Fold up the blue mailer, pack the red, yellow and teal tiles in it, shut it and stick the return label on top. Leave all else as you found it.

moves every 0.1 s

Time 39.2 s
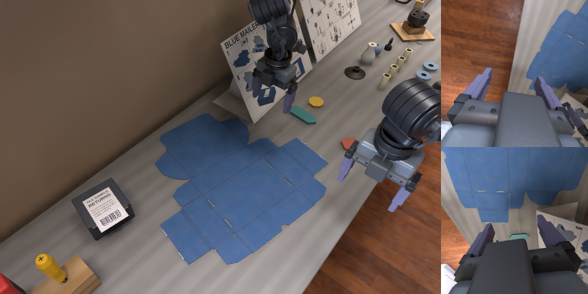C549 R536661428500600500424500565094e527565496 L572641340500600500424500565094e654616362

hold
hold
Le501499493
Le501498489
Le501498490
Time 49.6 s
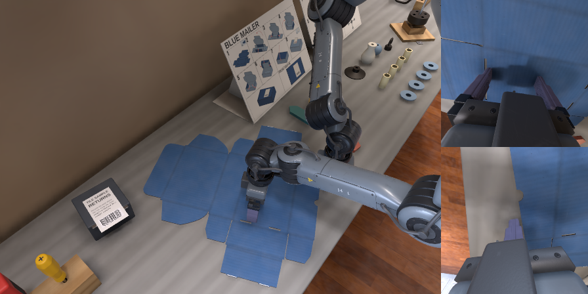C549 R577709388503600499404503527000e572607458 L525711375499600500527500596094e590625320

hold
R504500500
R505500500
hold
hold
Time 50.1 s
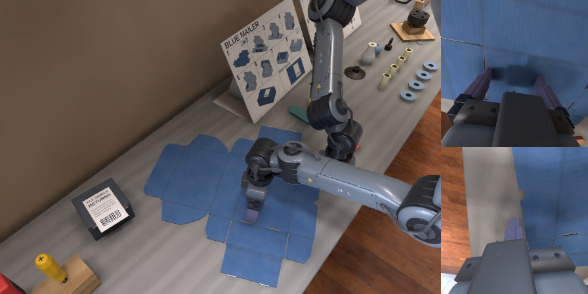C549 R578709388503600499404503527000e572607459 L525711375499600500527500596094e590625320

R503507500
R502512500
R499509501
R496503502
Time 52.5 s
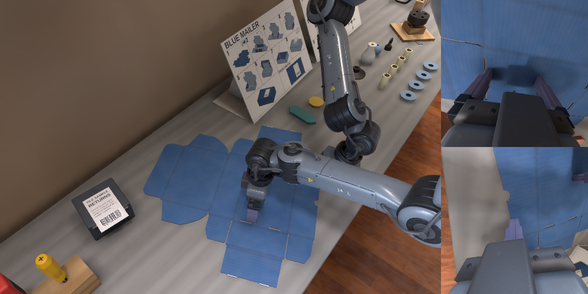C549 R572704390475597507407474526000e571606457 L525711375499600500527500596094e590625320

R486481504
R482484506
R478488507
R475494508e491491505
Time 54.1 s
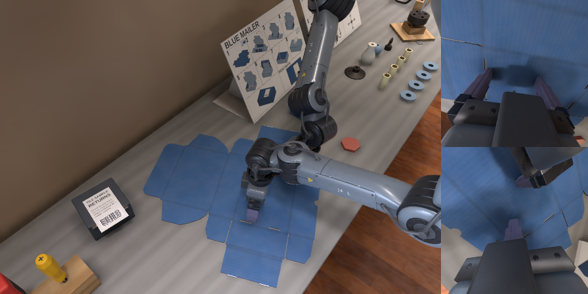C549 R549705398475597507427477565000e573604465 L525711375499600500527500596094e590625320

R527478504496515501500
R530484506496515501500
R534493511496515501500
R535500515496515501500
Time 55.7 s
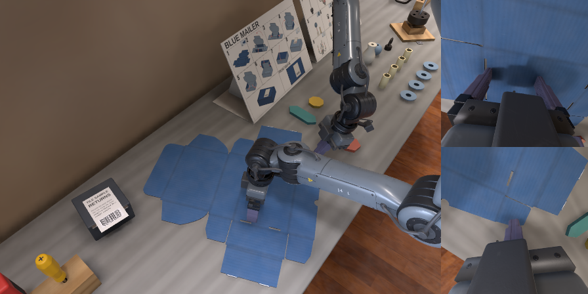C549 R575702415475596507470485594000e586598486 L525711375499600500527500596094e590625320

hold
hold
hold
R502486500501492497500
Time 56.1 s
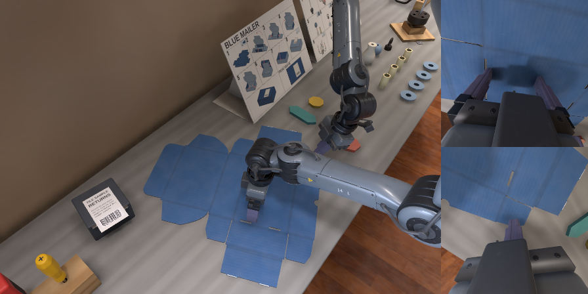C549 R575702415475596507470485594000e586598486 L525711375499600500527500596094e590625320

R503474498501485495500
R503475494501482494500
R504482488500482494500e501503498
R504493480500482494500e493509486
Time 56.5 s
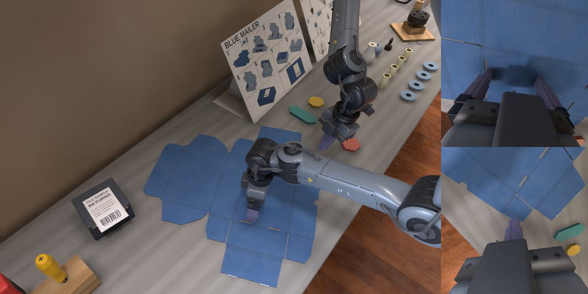C549 R576692412482598502443488581000e588597488 L525711375499600500527500596094e590625320

R503502473501482494500e489515476
R504507468501482494500e487518469
R505509468501483494500e485517467
R505510468501483495500
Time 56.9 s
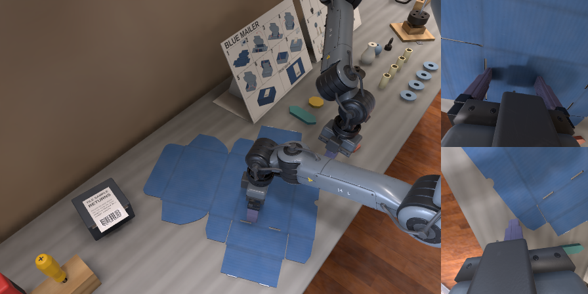C549 R577695398490600499423493563000e582604476 L525711375499600500527500596094e590625320

R504511469500482495500
R504515476500482494500
R504520483501482494500
R504526491501482494500
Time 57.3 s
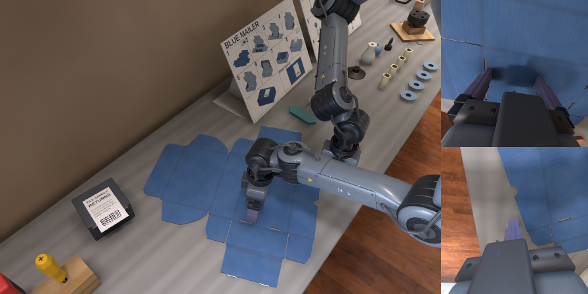C549 R578702388499600499408500539000e576607463 L525711375499600500527500596094e590625320

R504528497500484495500
R503518501500490497500
R502506500
R502501500
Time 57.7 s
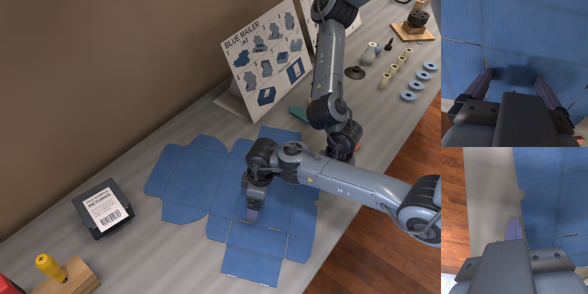C549 R578709388503600499404503527000e574608459 L525711375499600500527500596094e590625320

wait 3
R503500500
hold
R503500500
hold
hold
R502507501
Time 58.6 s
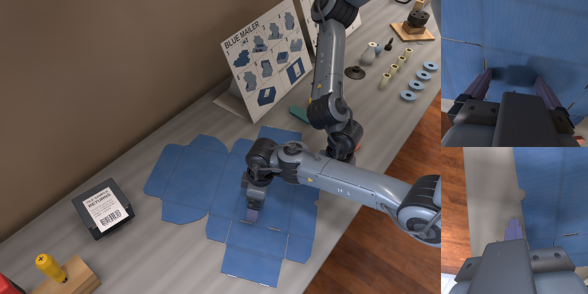C549 R578709388503600499404503528000e575608459 L525711375499600500527500596094e590625320

R501512502e497500497
R498509502
R494503502
R491503503
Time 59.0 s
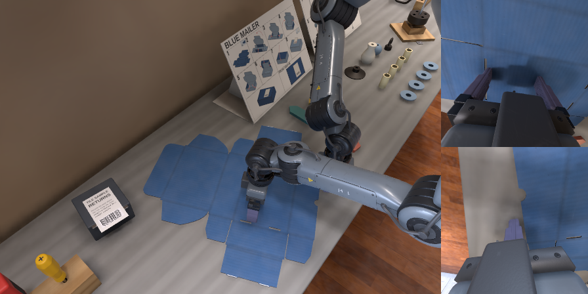C549 R578711389504600499404505527000e574608459 L525711375499600500527500596094e590625320

R489502503
R490500503
R493497502
R497492501
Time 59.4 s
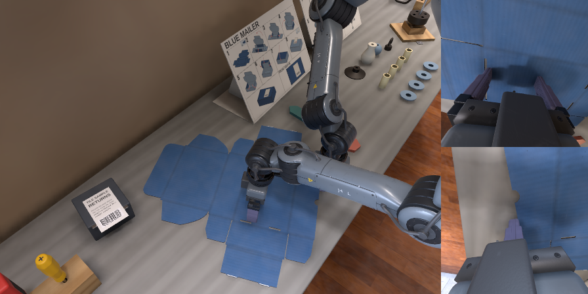C549 R576710389504600499404504527000e573607459 L525711375499600500527500596094e590625320

R496488502
R494485502
R492482503
R490481503
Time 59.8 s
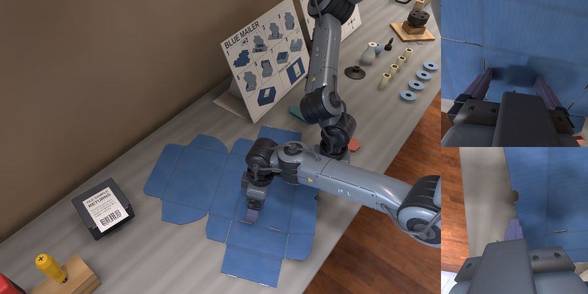C549 R574704390504600499404504527000e572606461 L525711375499600500527500596094e590625320

R490484503501500502500
R504500499502500509500
R518518494504500516500e509510490
R518524494505500518500e505510484
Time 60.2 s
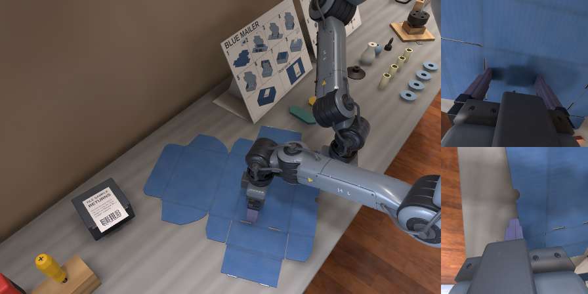C549 R577707389489599503404489527000e573607460 L525711375499600500527500596094e590625320

R509520498505500517500e499506483
R497511503503500511500
R492502503501500505500
R492494503
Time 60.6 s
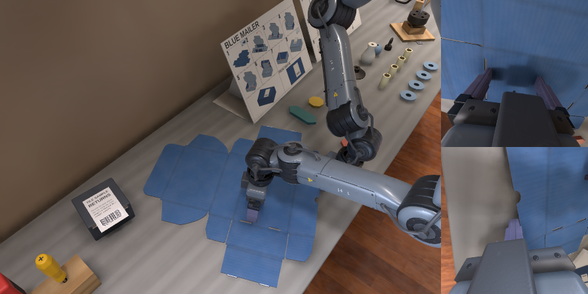C549 R575710390475597507407474526000e572608455 L525711375499600500527500596094e590625320

R495487502
R492482503
R489479504
R483480505
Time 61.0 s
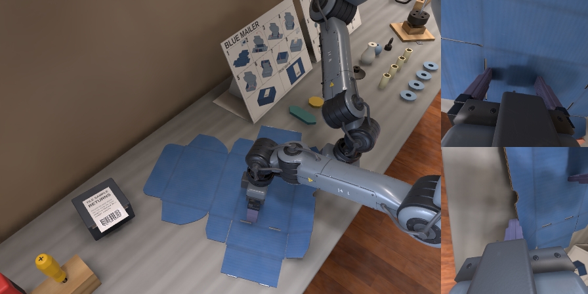C549 R571702391476597507407475526000e573607460 L525711375499600500527500596094e590625320

R479483506
R474488508e493492507
R469493509e488489505
R468500510
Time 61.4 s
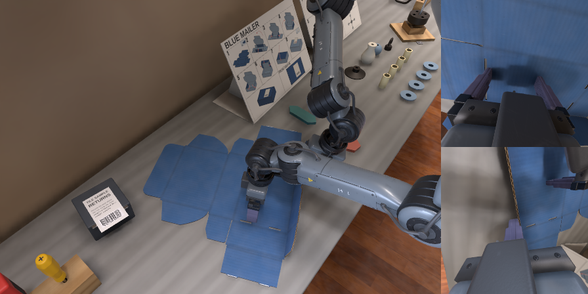C549 R560697394476597507407475526000e572604463 L525711375499600500527500596094e590625320

R471506509
R473512508
R477517508500502501500
R483519506499507501500
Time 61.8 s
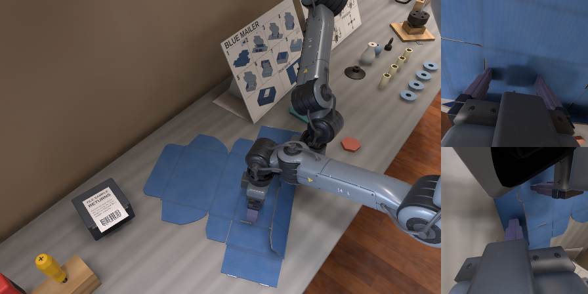C549 R549702396475596507408474528000e568601464 L525711375499600500527500596094e590625320

R489519505497512501500
R492518504496516501500
R492519505496517501500e505506497
R493518505496517501500
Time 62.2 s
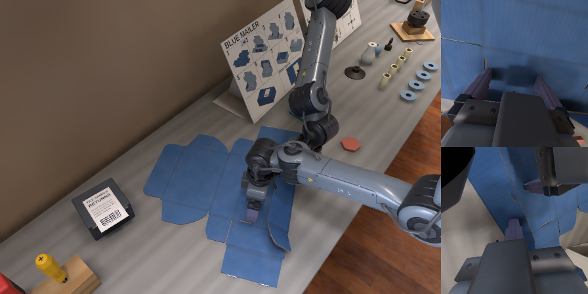C549 R548705396474596506415474545000e570602464 L525711375499600500527500596094e590625320

R495515506496518500500
R504503506496518500500
R514490508497517501500
R524485511497517501500
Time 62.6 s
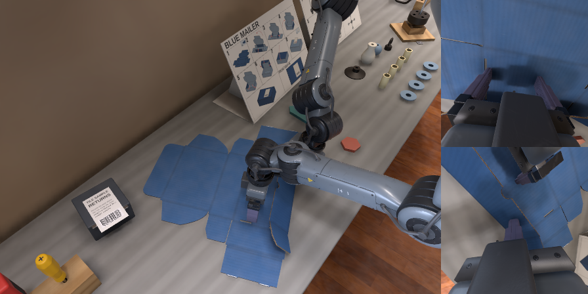C549 R551702398474596507430477568000e576605467 L525711375499600500527500596094e590625320

R531486511496517500500
R534493512496516500500e520500519
R535499516497516501500
R532503521496515501500
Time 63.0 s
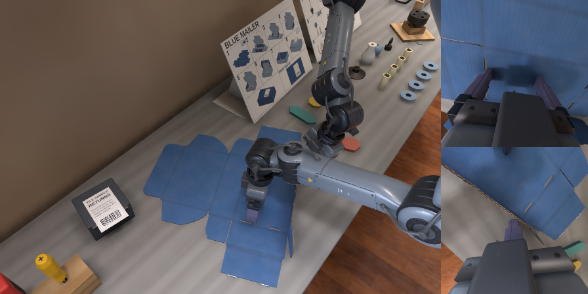C549 R565699404475596507449480584000e585606476 L525711375499600500527500596094e590626319

R530506525496515501500
R526507528496515501500
R524507526496514501500
R515504517498509500500
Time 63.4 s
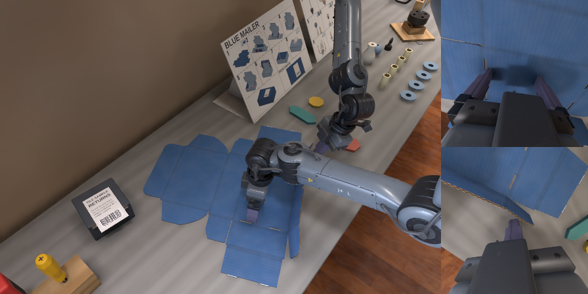C549 R575702416475596507468485594000e588600486 L525711375499600500527500596094e590625319

hold
R502501500
hold
R501501501500501500500
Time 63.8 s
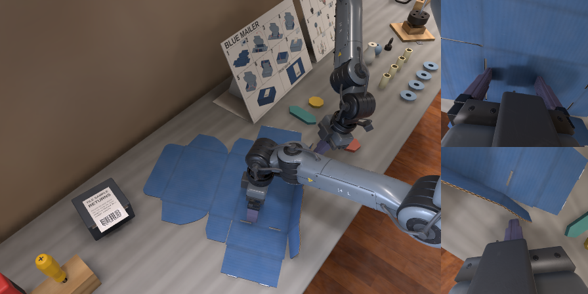C549 R575702416475597507469485594000e589599487 L525711375499600500527500596094e590625320

R495500503498506501500e500497502
R489500507496512501500e506497505
R481497510496515501500e512499507
R476494508496516501500e513501506
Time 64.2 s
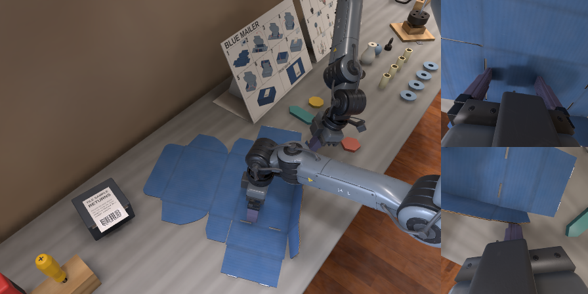C549 R570702418475597507484489598000e592598489 L525711375499600500527500596094e590625320

R471493502496516501500e510505499
R472495493496516501500
R475497482496515501500
R480499474496515501500
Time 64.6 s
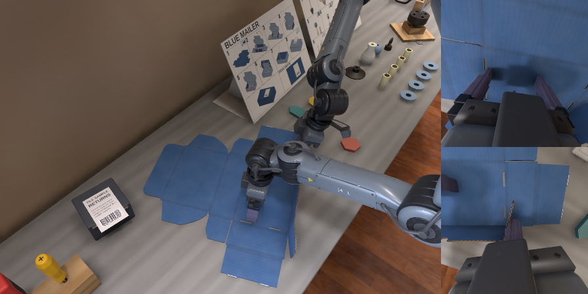C549 R556699414475597507511496599000e595603485 L525711375499600500527500596094e590625320

R486502475496516501500
R493505478496515502500
R499508477497509501500
R504510479
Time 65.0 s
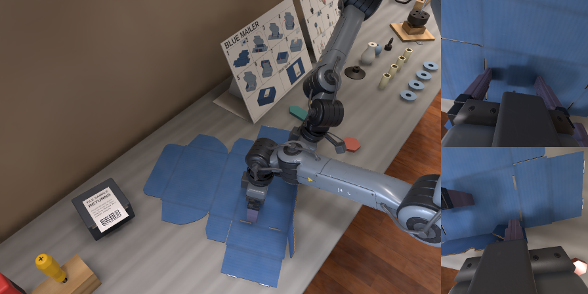C549 R552700405475597507528500596000e597610477 L525711375499600500527500596094e590625320

R509513480500500500500e490506485
R513515479
R515516479
R510515481
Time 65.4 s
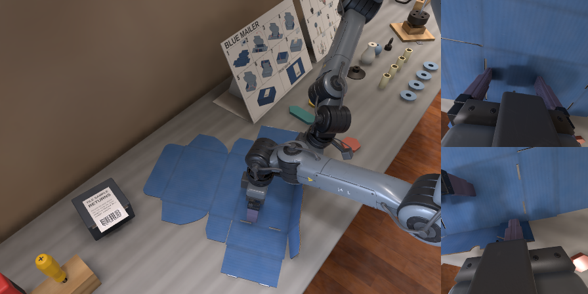C549 R556701402475597508528499596000e596611473 L525711375499600500527500596094e590625319

R489510487498500498500
R471505493496500496540
R458503502496501496540e491506486
R458499513498500495540e485501489
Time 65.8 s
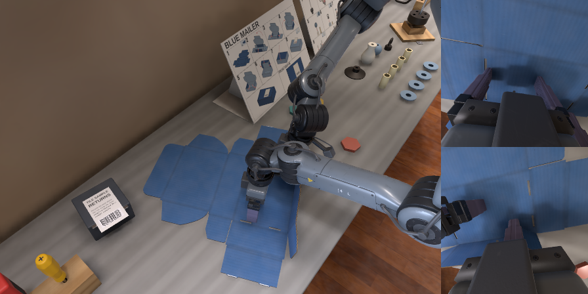C549 R543701402481598503528502596000e595614469 L525711375499600500527500596094e590626319

R460496522498500495540
R465500526497500495540
R472504532497500495540
R477505536497500495529
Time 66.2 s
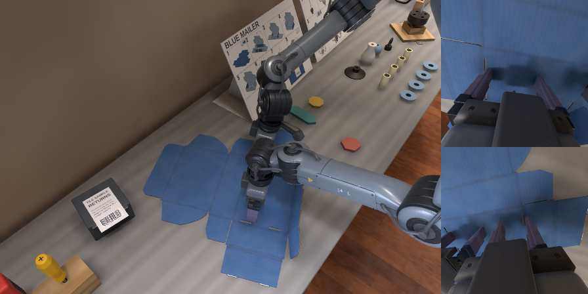C549 R528702414489599499528504596052e589612468 L525711375499600500527500596094e590625320

R482507540497500495500
R486509542497499495500e489488512
R490513538497500495500e488490508
R492517531497500495500
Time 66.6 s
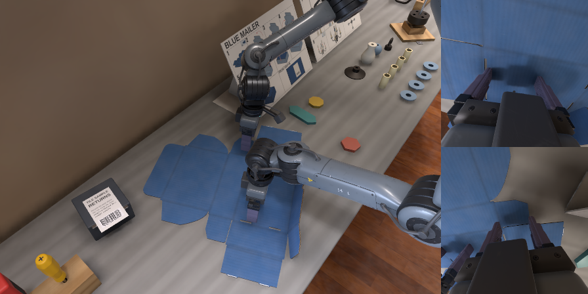C549 R521706431497600494528506596060e584608472 L525711375499600500527500596094e590625320

R497512516
R500504505
hold
hold
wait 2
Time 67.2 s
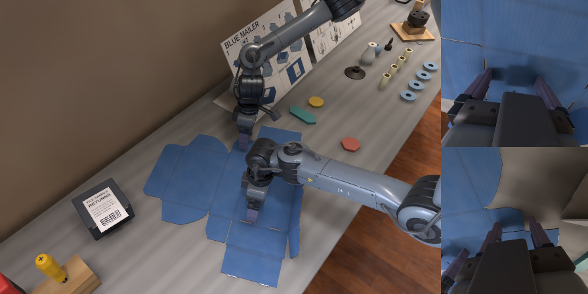C549 R520708434498600493528507596060e582607471 L525711375499600500527500596094e590625320

R502502499
hold
hold
hold
R498507498500499500500
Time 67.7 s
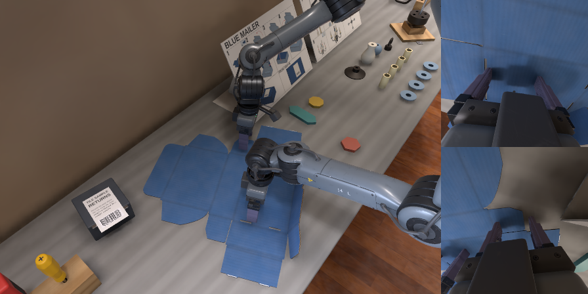C549 R520708434498600493528507596060e582607471 L525711375499600500527500596094e590625320

R495512497
R496509494500499500500
R498504493
R498503490
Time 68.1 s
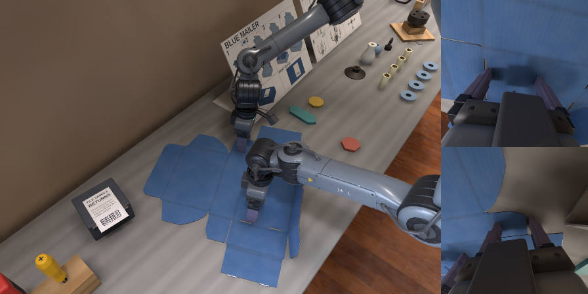C549 R518711433499600495527505596061e579607467 L525711375499600500527500596094e590625319

R497502488
R498500489
R499497491
R499492491
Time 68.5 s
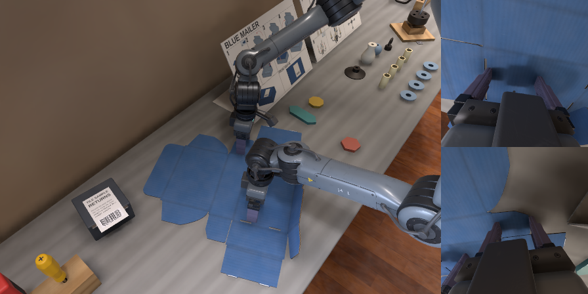C549 R518711432499600496527504596061e579608466 L525711375499600500527500596094e590625319

R499488490
R499485488
R498482486
R498481484
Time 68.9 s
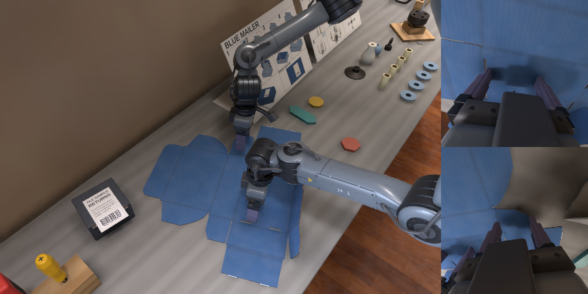C549 R517704430499600496527505596061e579607468 L525711375499600500527500596094e590625319

R498484485496500501500
R502500499490500503500
R506516515484500504500
R507523515486499504500
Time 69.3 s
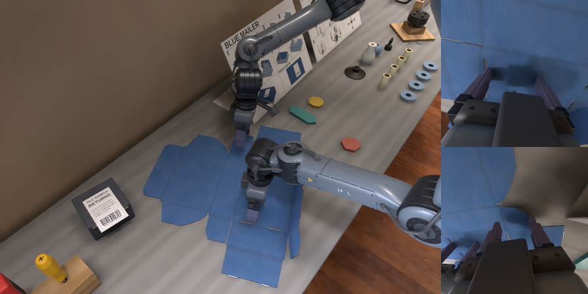C549 R517703431496599484526517595060e583607473 L525711375499600500527500596094e590625320

R504520506492500503500
R501512495496500501500
R499503490498500501500
R499493490
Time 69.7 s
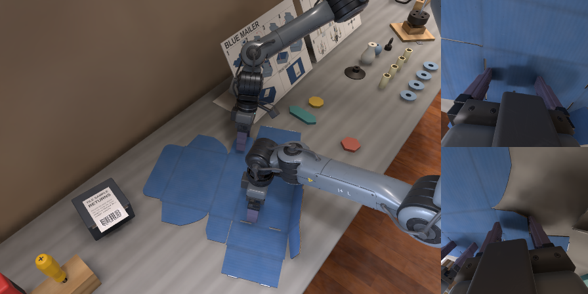C549 R517709431493597476526525593060e585608472 L525711375499600500527500596094e590625320

R500485491499500500495e499496504
R499480487e497496504
R498479484500500500480
R497482481
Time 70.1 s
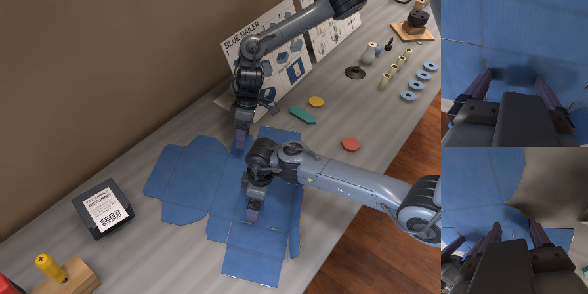C549 R516701426493597476525526593060e584607473 L525711375499600500527500596094e590625320

R496488480499500500470
R496495479
R497502478500500499500
R497506478
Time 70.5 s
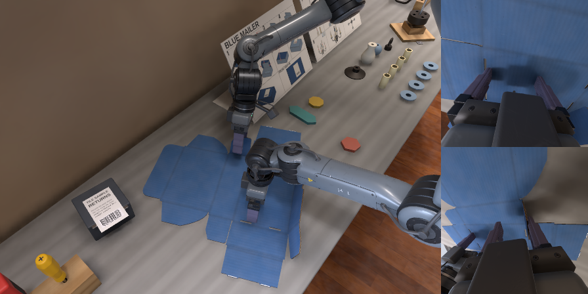C549 R514698417493597475525526593047e581608469 L525711375499600500527500596094e590625320

R496509478
R496512480
R497515483
R499517488
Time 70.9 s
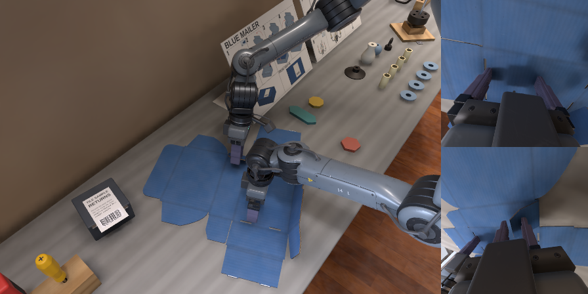C549 R511703408493597475525526593030e577609461 L525711375499600500527500596094e590625320

R500517492
R501515495
R501512497
R502507499
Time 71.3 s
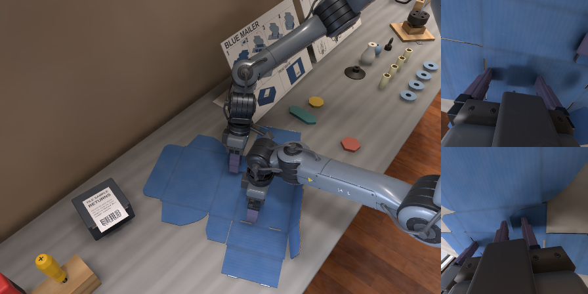C549 R511708406493597475525526593030e576610456 L525711375499600500527500596094e590625320

hold
hold
R507495497
R512485495 L507509495500501500460
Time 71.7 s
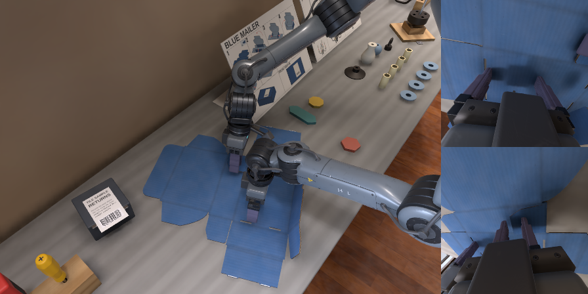C549 R511707406494597476526525593030e576610457 L525711375499600500527500596094e590625320

R515477494 L507493487500501501460
R515477494500500501540e510499515 L509475478500501503460
R518490495505501503540 L512464475501500505500
R522504498511501505540 L519465475502500505460
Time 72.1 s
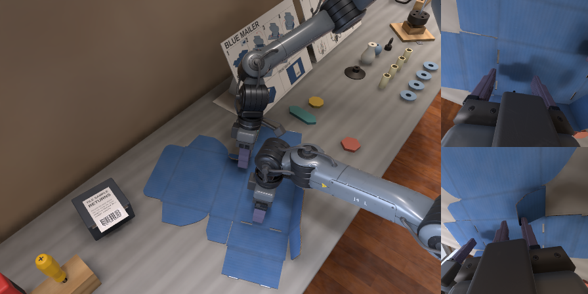C549 R517699403491597479525523594030e582611463 L528702367495600501527500596070e597625309

R526513497513501505540 L527470474502500504460
R523515495513501505540 L531473472501500504460
R518517493513501506540 L530479471501499505460
R514519492512501506527 L532485470501500505500
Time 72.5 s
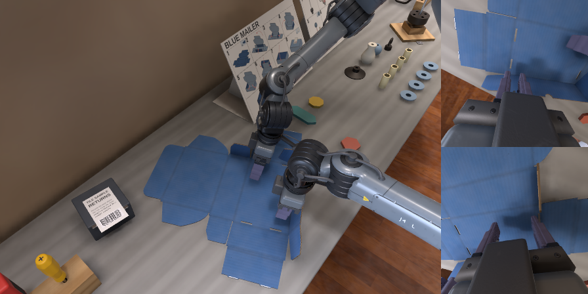C549 R527704402484599496526508596070e587614462 L539691357489599503527500596020e608620290

R511517495508501503500 L535493468501500504500
R504513499 L534500468501500504500
R501512501 L528509473501499505500
R502512501 L520518478502499505500
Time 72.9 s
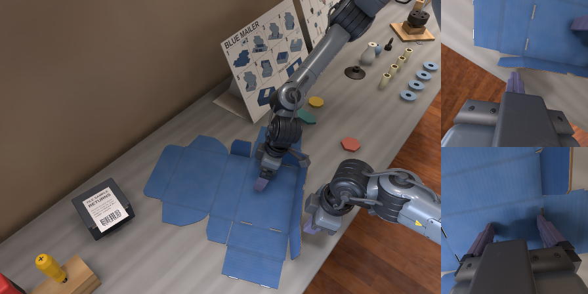C549 R530710400480598505527500596094e587614459 L555689342481598505527500596000e618609273

R503513502 L507531486502500505500
L497539493501500504500
L495526498
L499508499500500501500
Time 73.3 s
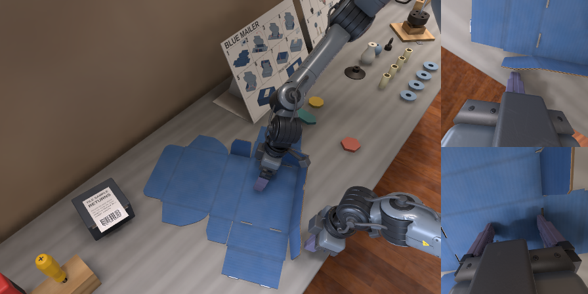C549 R530710400480598505527500596094e587615459 L555702339475597507526500596000e622609275

L501500499
hold
hold
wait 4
L487499499
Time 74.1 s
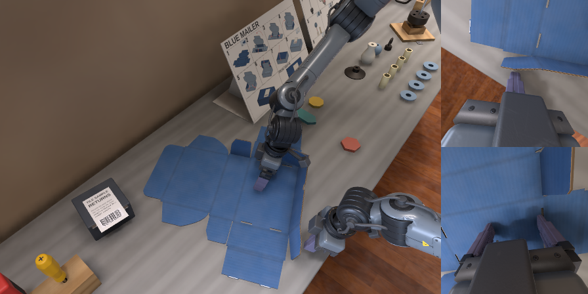C549 R530710400480598505527500596094e587615459 L555703339475597507527500596000e622609275

L473497500
L468495503
L472494506
L475494513
